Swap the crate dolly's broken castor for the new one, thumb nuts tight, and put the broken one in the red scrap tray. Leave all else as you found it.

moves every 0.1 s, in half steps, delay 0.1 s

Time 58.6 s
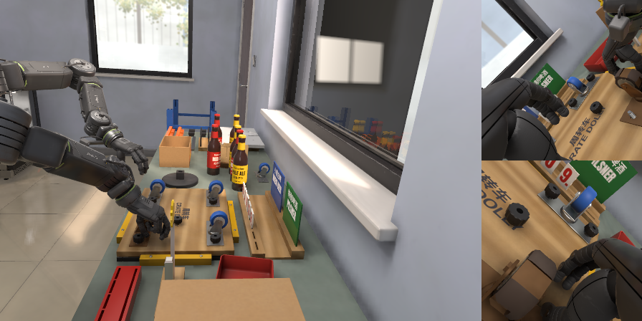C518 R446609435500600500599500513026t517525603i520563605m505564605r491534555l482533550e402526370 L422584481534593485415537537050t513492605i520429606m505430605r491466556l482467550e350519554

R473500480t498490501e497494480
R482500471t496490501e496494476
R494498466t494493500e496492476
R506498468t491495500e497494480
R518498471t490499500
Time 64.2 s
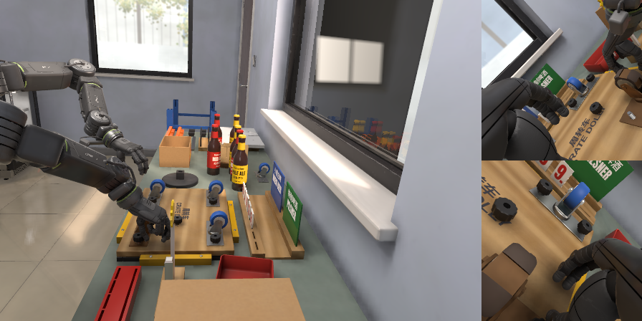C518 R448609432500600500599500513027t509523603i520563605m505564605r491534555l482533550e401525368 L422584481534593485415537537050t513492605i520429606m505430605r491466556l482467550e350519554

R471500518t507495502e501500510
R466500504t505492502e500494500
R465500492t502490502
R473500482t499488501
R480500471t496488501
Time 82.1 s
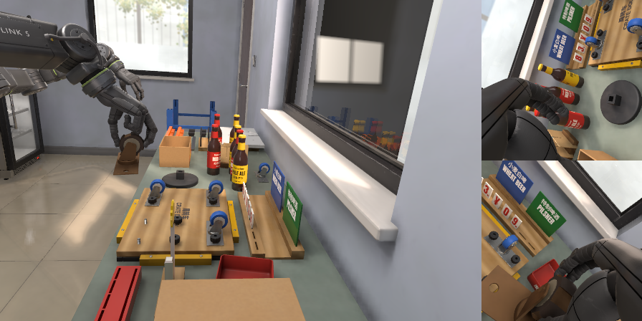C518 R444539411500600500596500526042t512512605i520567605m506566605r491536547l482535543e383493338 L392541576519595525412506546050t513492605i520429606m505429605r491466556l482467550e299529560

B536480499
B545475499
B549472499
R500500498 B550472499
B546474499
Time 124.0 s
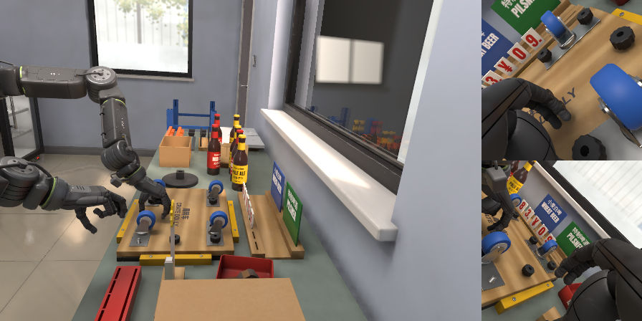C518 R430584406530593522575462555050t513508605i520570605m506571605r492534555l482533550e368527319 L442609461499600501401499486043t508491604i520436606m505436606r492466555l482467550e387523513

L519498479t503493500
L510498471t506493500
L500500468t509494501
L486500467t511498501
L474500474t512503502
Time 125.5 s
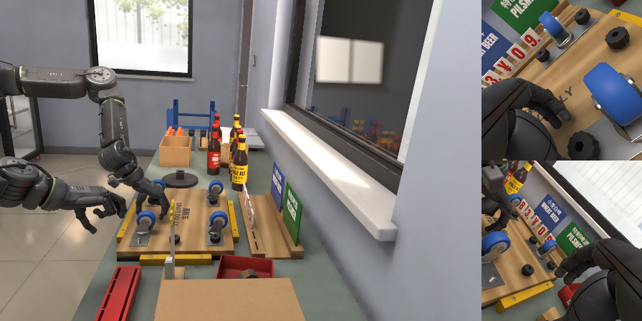C518 R430584406530593522575462555050t513508605i520570605m506571605r492534555l482533550e368527319 L440609461499600500401499486046t513495605i520436606m505436606r492466555l482467550e387523513

L527500490t498488499
L523498478t502488499
L510498471t505489500
L500498466t508492500
L486500469t510496501e503518488
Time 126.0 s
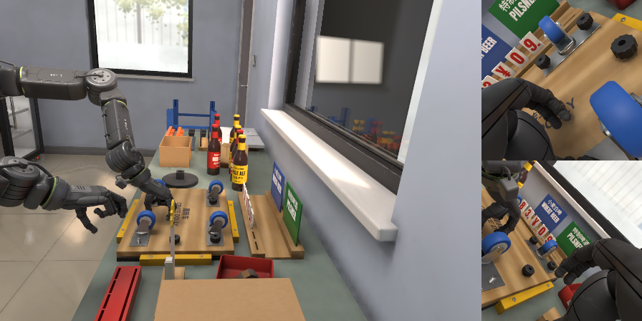C518 R430584406530593522575462555050t513508605i520570605m506571605r492534555l482533550e368527319 L445609459499600501401500486032t505480603i520436606m505436606r492466555l482467550e388524511

L476500473t510502501e502518494
L469502486t509507502
L466502496t506512503
L467502510t503514503
L469502520t498515502
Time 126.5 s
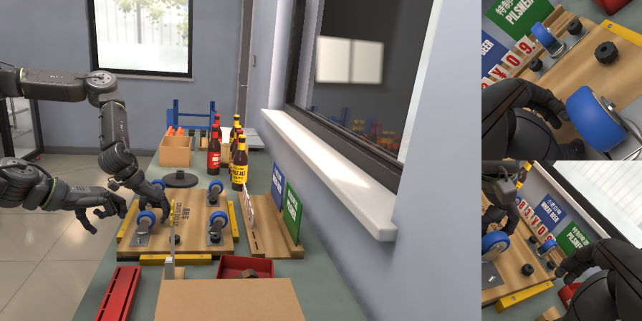C518 R430584405530593522575462555050t513508605i520570605m506571605r492534555l482533550e368527319 L442609455500600501401500486027t520476604i520436606m505436606r492466555l482467550e388526510

L469500518t495513501
L469498512t493510500
L474496504t491505500
Lt495498500
Lt498495500
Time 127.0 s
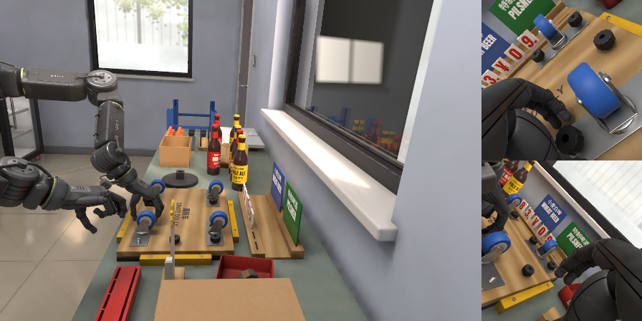C518 R430584406530593522575462555050t513508605i520570605m506571605r492534555l482533550e368527319 L436609457500600500401500486043t514491605i520436606m505436606r492466555l482467550e387526514

Lt500494500
hold
hold
L508502503
L518502507
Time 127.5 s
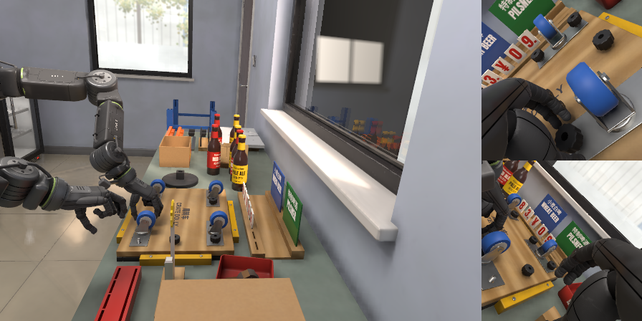C518 R430584406530593522575462555050t513508605i520570605m506571605r492534555l482533550e368527319 L436608457500600501401500486037t513485605i520436606m505436606r492466555l482467550e387526514

L521502515
L518500523
L518500527
L524500525t498495499
L529500516t498492499e503498492
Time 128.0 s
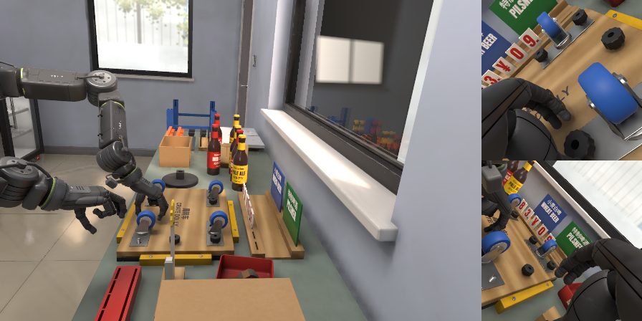C518 R430584406530593522575462555050t513508605i520570605m506571605r492534555l482533550e368527319 L439609460499600500401499486044t514492605i520436606m505436606r492466555l482467550e386526515

L530500504t499489499
L527500490t502488499
L521498479t504489499
L510498469t507491499
L500498466t508495500
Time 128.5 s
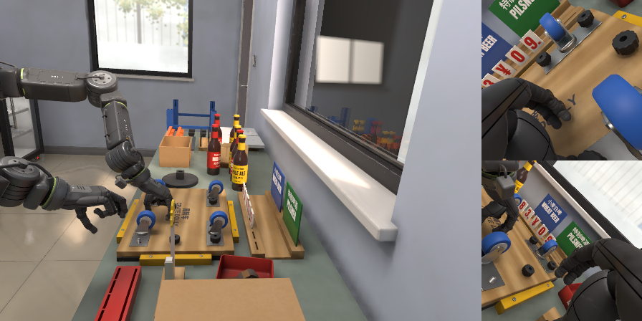C518 R430584406530593522575462555050t513508605i520570605m506571605r492534555l482533550e368527319 L445609460499600501401499486032t507481603i520436606m505436606r492466555l482467550e387526513

L486500469t508500501
L476500475t507505502
L467502486t505508502
L466502498t503511502
L467502510t500513502
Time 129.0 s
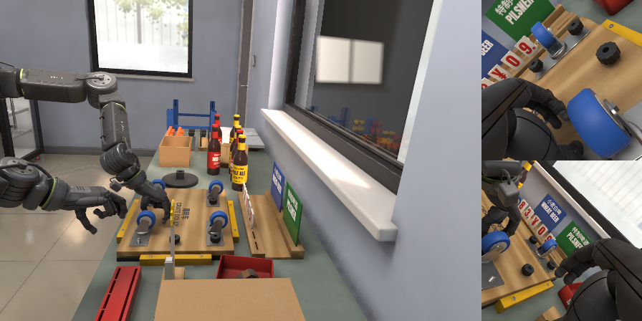C518 R430584405530593522575462555050t513508605i520570605m506571605r492534555l482533550e368527319 L443609455500600501401500486026t518475603i520436606m505436606r492466555l482467550e388527510

L471502520t496513501
L469498518t494511501e495492516
L469496512t492507500
L474496504t492503500
Lt497497500
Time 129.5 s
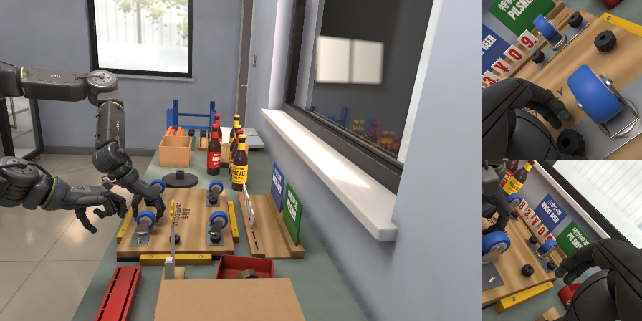C518 R430584406530593522575462555050t513508605i520570605m506571605r492534555l482533550e368527319 L437609457500600500401500486042t514490605i520436606m505436606r492466555l482467550e387526513

Lt499495500
hold
hold
hold
L508500505
L518502507
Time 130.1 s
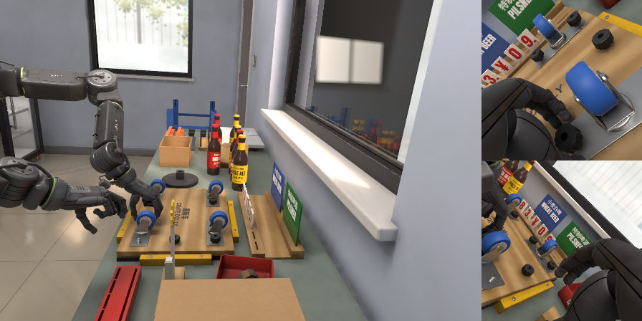C518 R430584406530593522575462555050t513508605i520570605m506571605r492534555l482533550e368527319 L436609457500600500401500486037t512486605i520436606m505436606r492466555l482467550e387525513

L521502515
L517502521
L518500527
L522500525t499494499
L527500516t499492499
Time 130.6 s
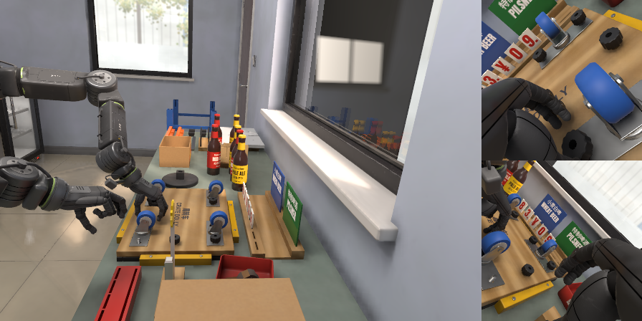C518 R430584405530593522575462555050t513508605i520570605m506571605r492534555l482533550e368527319 L439609459499600500401499486043t513491605i520436606m505436606r492466555l482467550e386526514

L530500504t500489499
L527498488t502489499
L523498476t505489499e510502469
L512498469
L500498466t508496500
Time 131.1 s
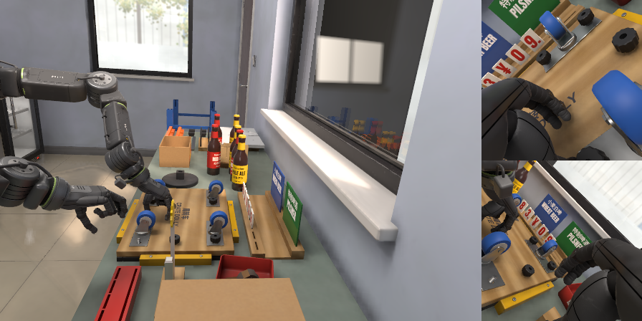C518 R430584406530593522575462555050t513508605i520570605m506571605r492534555l482533550e368527319 L445609461499600501401499486034t507483603i520436606m505436606r492466555l482467550e387527513

L486500469t508501501
L474500476t507505502
L467500486t505508502
L466500498t503511502
L467502510t499512502
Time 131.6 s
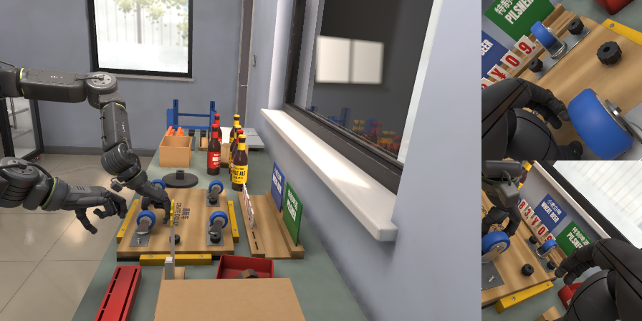C518 R430584405530593522575462555050t513508605i520570605m506571605r492534555l482533550e368527319 L443609455500600501401500486026t517475603i520436606m505436606r492466555l482467550e388527509

L473502522t496513501
L484500529t493510501
L494500534t491508500e493492520
L508500532t490503500
L518500527t491498499
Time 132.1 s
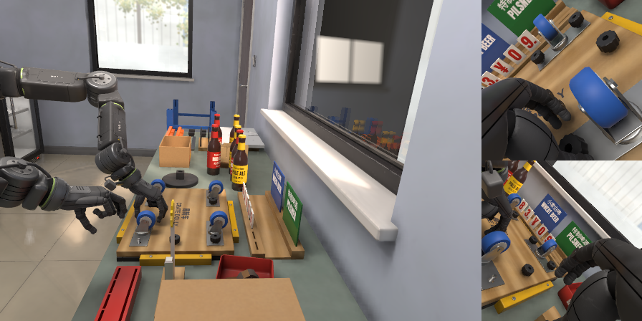C518 R430584405530593522575462555050t513508605i520570605m506571605r492534555l482533550e368527319 L439609458500600500401500486043t518492605i520436606m505436606r492466555l482467550e387526513

L525500514t494495499
L528498502t498493500
L525498488t501493500
L519498479t503493500
L510498473t506492500
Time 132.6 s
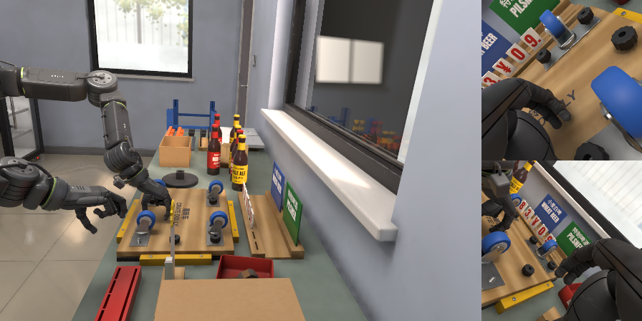C518 R430584406530593522575462555050t513508605i520570605m506571605r492534555l482533550e368527319 L444610461499600501401499486042t505491604i520436606m505436606r492466555l482467550e387526513

L500500468t510492500
L488500467t513495501
L480496469t517495502
L480480473t521497502e505486488
L482464477498492498500t525501502
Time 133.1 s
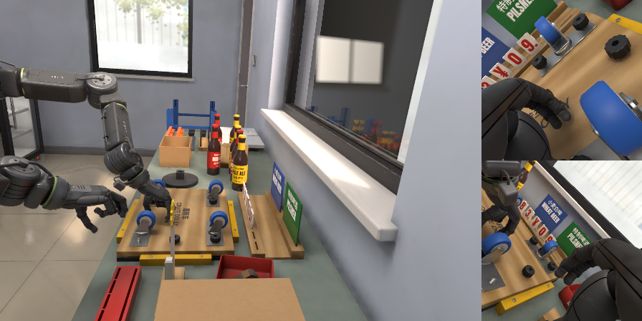C518 R430584407530593522575463555050t513508605i520570605m506571605r492534555l482533550e368527319 L444609458499600501401500486032t497480602i520436606m505436606r492466555l482467550e388527511

L475464484498458498500t527505502
L464478496500418500500t520512502e510502461
L459492511500388500500t500507501e516498433
L459500519502380500500t491504501e518480413
L469500514502410500500t488502501e511476425
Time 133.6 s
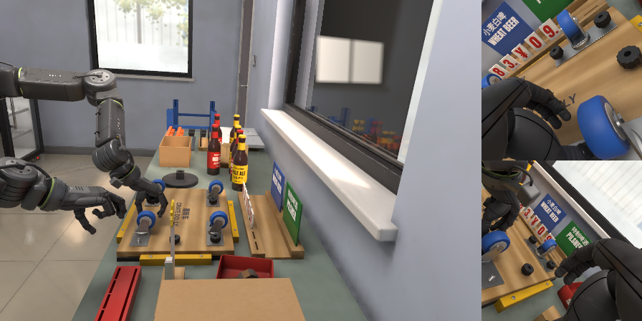C518 R430584405531593522575462555050t513508605i520570605m506571605r492534555l482533550e368527319 L439605455500600499411499454034t525483604i520436606m505436606r492466555l482467550e389525505

L481496509504446500500t492501500e507480449
L490496505502476500500
hold
hold
L496500502
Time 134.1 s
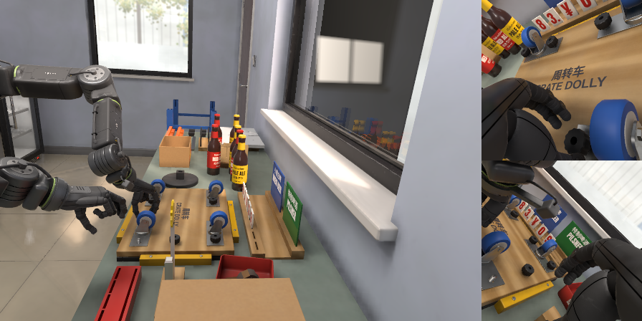C518 R430584406530593522575462555050t513508605i520570605m506571605r492534555l482533550e368527319 L436605457500600500436500423036t513485604i520436606m505436606r492466555l482467550e391521496

hold
L496502500t500497500i500504500m500503500
L498516502t500495500i500506500m500506500
L498528502i500506500
L498528502t500496500i500507500m500506500
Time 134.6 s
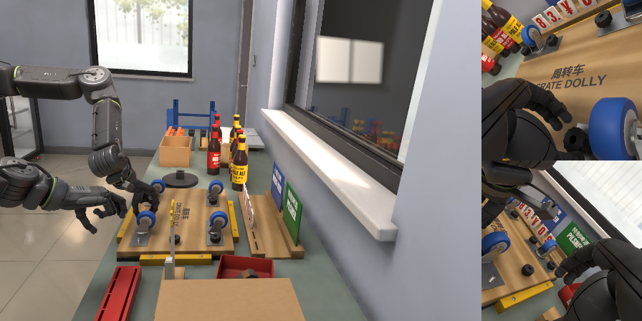C518 R430584406530593522575462555050t513508605i520570605m506571605r492534555l482533550e368527319 L436606457500600500436500423029t513482604i520440606m505440606r492466555l482467550e391522496

Lt500496500i500507500m500506500
Lt500496500i499507500m500506500
Lt500501500i499502500m500506500
Lt501489497i499508497m500505497r500500499
Lt502476492i498513495m499510495r500500498l500500498
Lt504467486i497517493m499514492l501500498
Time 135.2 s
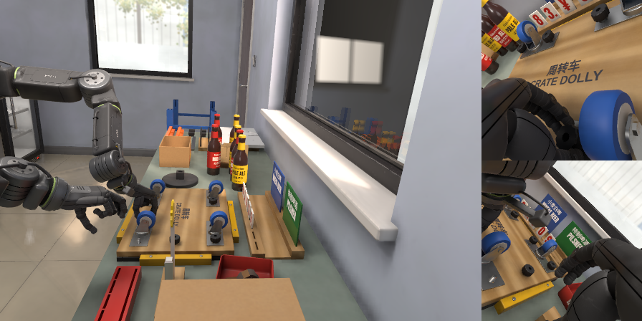C518 R430584406530593522575462555050t513508605i520570605m506571605r492534555l482533550e368527319 L436609457500600500436500423021t513479604i520446606m505446605r492466555l482467550e391524495

Lr500500497
Lt504472489m500513494l501500498
Lt503478493i499514496m500510496r500500498
Lr500500498l500500498
Lr500500498l500500498
Lt504476492i497515495m500511496r500500498
Lt503478492i497514495m500510496r500500498l500500498
Lr499499498l500499498
Lt504475491i497516494m500512495
Lt503478493i497514495m500510496
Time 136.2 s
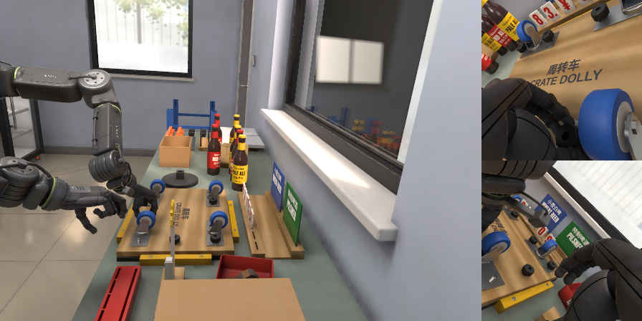C518 R430584406530593522575462555050t513508605i520570605m506571605r492534555l482533550e368527319 L436609457500600500436500423019t512478604i521446606m504447605r491466548l482466543e391524495

Lr500499499l500499499
Lt504473490i497516494m500512495
L498500500500504500500t505470488i497518493m500514494r500499499
L498500500500508500500t505469486m500514493r500499499l500499500
L498500500500510500500i497519492
L500500500500510500500t505469487
L500500500500510500500
L500500498500512500500
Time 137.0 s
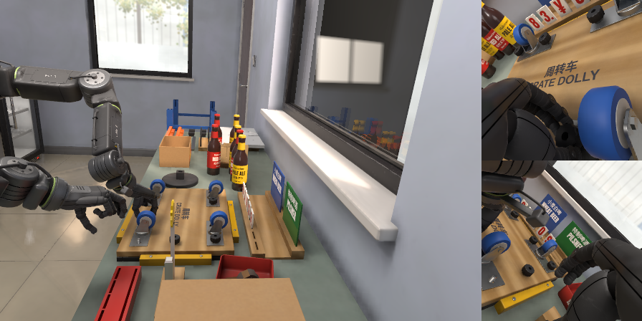C518 R430584406530593522575462555050t513508605i520570605m506571605r492534555l482533550e368527319 L436609457500600500433500426019t512478604i519446606m504447605r492464547l482465543e391524496

L498500498500512500500
L498500498500512500500
L498500500498512500500
L500500498498512500500
L500500498500512500500
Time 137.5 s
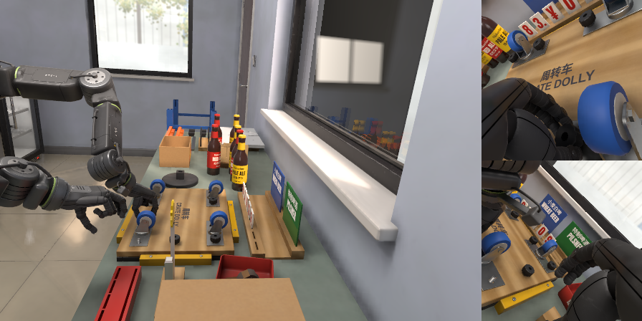C518 R430584406530593522575462555050t513508605i520570605m506571605r492534555l482533550e368527319 L436609457500600501427500431019t513478604i518446606m504447605r492464547l482465543e391523497

L498500498500510500500t502469486m500513494
L498500498500510500500
L498500498500512500500
L498500500500512498500
L498500500500512498500t501470487
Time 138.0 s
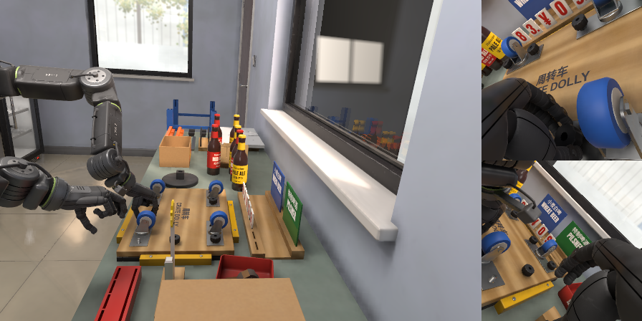C518 R430584406530593522575462555050t513508605i520570605m506571605r492534555l482533550e368527319 L436609457500600500422500437018t513477604i518445606m503447605r492464547l482465543e390523499

hold
hold
hold
hold
L500500500498510500500t499471487e500494500
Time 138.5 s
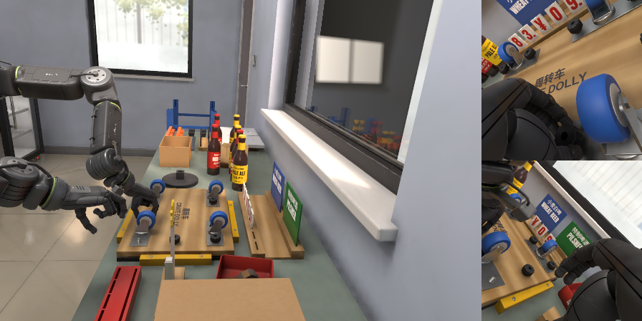C518 R430584406530593522575462555050t513508605i520570605m506571605r492534555l482533550e368527319 L436609457500600501419501441018t514477604i518445606m503447605r492464547l482465543e390522499

L500500500498518500500
L498500500500524500500e497500518
L498500500500526500500e498512526
L498500500500522500500t498471487
L498500500500520500500
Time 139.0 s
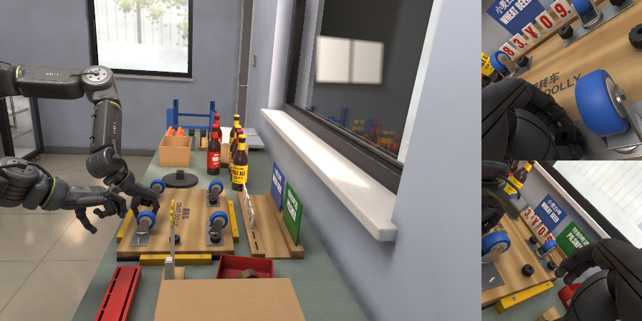C518 R430584406530593522575462555050t513508605i520570605m506571605r492534555l482533550e368527319 L436609457500600500413500451018t514477604i518445606m503447605r492464547l482465543e390522502

L498500498500516500500e497512514
L500498498500514500500t496471487
L500498498498514500500e495518520
L500500500498514500500
L498500500498514500500
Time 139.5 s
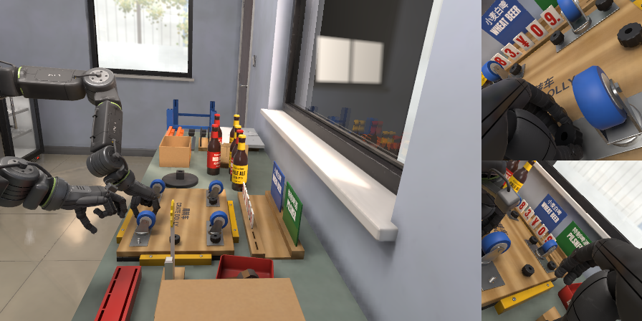C518 R430584406530593522575462555050t513508605i520570605m506571605r492534555l482533550e368527319 L436609457500600500408500460018t514477604i518445606m503447605r492464547l482465543e389523505

L498500500500514500500t495471487m502513494
L498500500500514500500
L500500498500514500500
L500500498500516500500t494471487
L500498498500516500500
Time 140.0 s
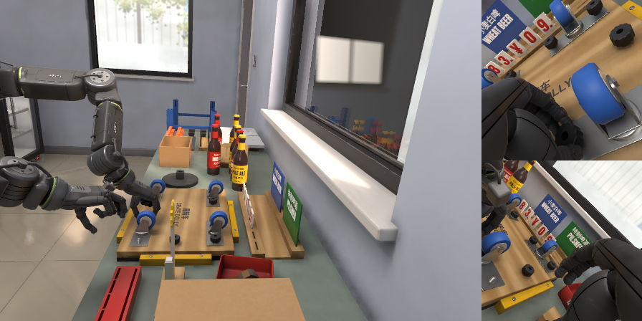C518 R430584406530593522575462555050t513508605i520570605m506571605r492534555l482533550e368527319 L436609457500600500405500468018t514477604i518445606m504447605r492464547l482465543e388524508

L500498498500514500500
L498498498498514500500t493471487
L498500498498514500500
L498500498498514500500
hold
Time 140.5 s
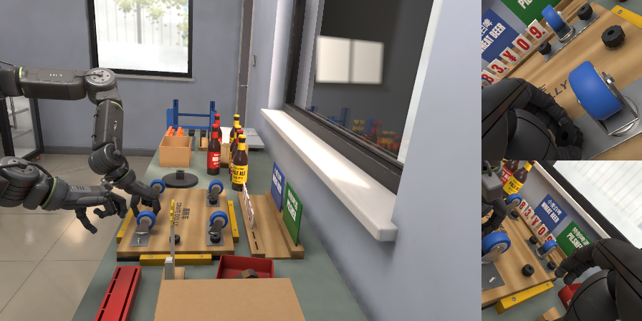C518 R430584406530593522575462555050t513508605i520570605m506571605r492534555l482533550e368527319 L436609457500600500403500476018t513477604i518445606m504447605r492464547l482465543e388524510

hold
hold
L498498498500504500500
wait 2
L498500498500506500500
L498500498498510500500t494471487
L498498498498512500500
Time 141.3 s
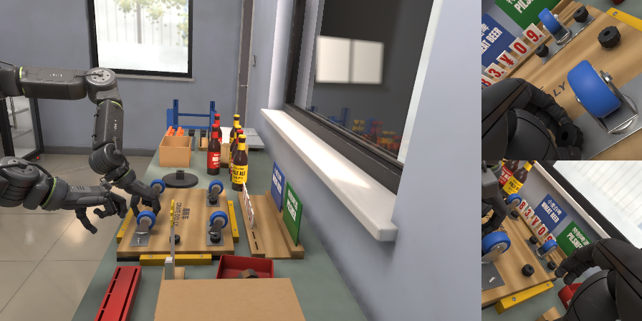C518 R430584406530593522575462555050t513508605i520570605m506571605r492534555l482533550e368527319 L436609457500600501402500480018t512477604i518445606m504447605r492464547l482465543e388523511

L500498498498512500500
L500498496500514500500
L498498494500514500500t506478492i499520492m500511495
L492498493500514500500t516486496i499516494m500510495
L490496493500512502500t513492498i498516494m499512494
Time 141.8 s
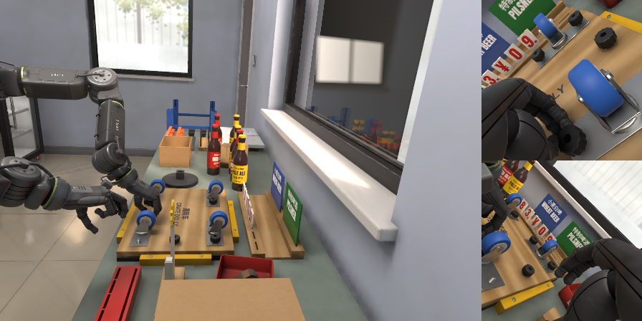C518 R430584406530593522575463555050t513508605i520570605m506571605r492534555l482533550e368527319 L437610458500600500401500487000t501455595i519451604m505452603r492464547l482465543e387523512

Li497516494
Lt512491497i498518494m499514494
Li498518493
Lt513489496i496518493m503514493
Lt514488495i493518493m504515493
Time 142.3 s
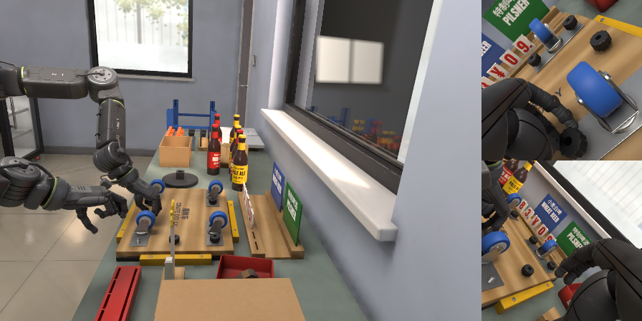C518 R430584406530593522575462555050t513508605i520570605m506571605r492534555l482533550e368527319 L437609457500600501400500492000t501455596i523453605m500452605r492464547l482465543e387523513

Li497520492m504515492
Lt515487494m502516492
L488492495
L488482493t513486493i493520491m499517491
L488474493
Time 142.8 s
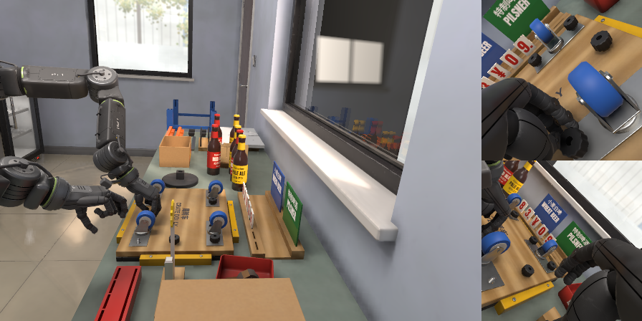C518 R430584406530593522575463555050t513508605i520570605m506571605r492534555l482533550e368527319 L437609458500600500400500492000t502455597i523453606m504453605r492464547l482465543e387522513

L488468493
L486472495i493521491m498519490
Lt509487493m497521489
Li497508496m497522488
L498496504t507490495
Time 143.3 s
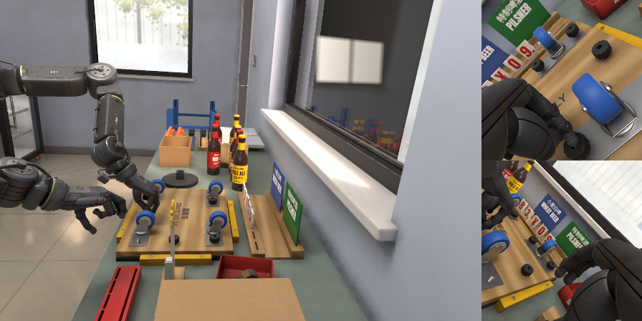C518 R430584405530593522575462555050t513508605i520570605m506571605r492534555l482533550e368527319 L436605456500600500400500493000t509451596i517468601m506451608r492464547l482465543e387520514

Lt507489494
hold
Lm497522487
Lt506493497i499502499m498519489r500499499l500500499
Lt505496499i499500500m498517491
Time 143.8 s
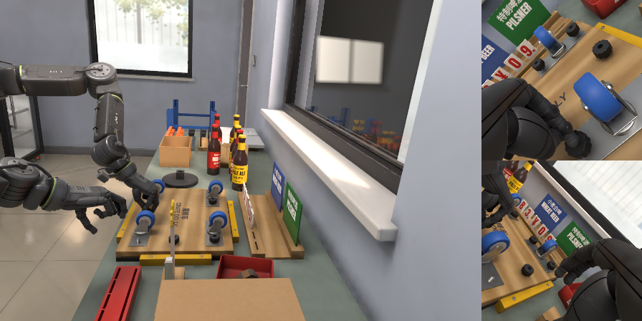C518 R430584406530593522575462555050t513508605i520570605m506571605r492534555l482533550e368527319 L436604457499600500400499492000t509451597i517468601m506451608r492464547l482465543e387520514

Lt504509504i502491503m499506495r500501501l500500501
Lt503528508i504475504m501488498r500501504l501501503
Lt504539508i505465503m501478498r500502508l501503506
Lt502535505i503471501l501502506
Li500483499
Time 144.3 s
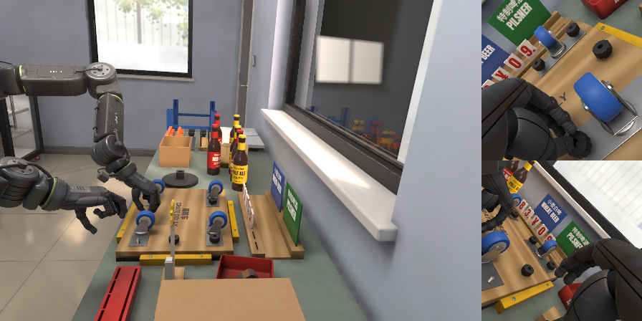C518 R430584406530593522575462555050t513508605i520570605m506571605r492534555l482533550e368527319 L436604457499600500400499492016t511473605i521447606m505442606r492465550l482466545e387520514

Lr500501502
Lt501502499i498497500m500499499r500500501l500500501
Li499499501r500500501l500500501
hold
L498498502500492500500
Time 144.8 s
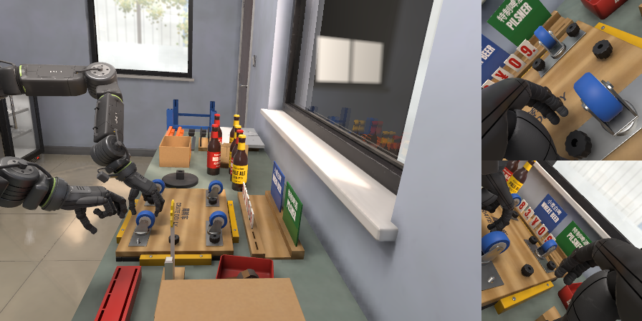C518 R430584406530593522575462555050t513508605i520570605m506571605r492534555l482533550e368527319 L436604457499600500400499492050t512492604i520429605m505429605r492466555l482467550e387520514

L498496502500464500500
L498494502500436500500
L496492502500416498500e515514449
L496490500500408498500e516510439
L496490500500406498500e517494421
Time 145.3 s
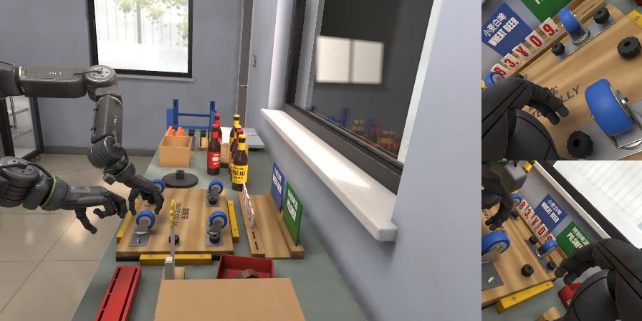C518 R430584406530593522575462555050t513508605i520570605m506571605r492534555l482533550e368527319 L436604457499600500408499460050t512492604i520429606m505429605r492466555l482467550e388522510

L496488500500414500500e515482419
L496490502502440500500e510484437
Le504486466
hold
L498498502
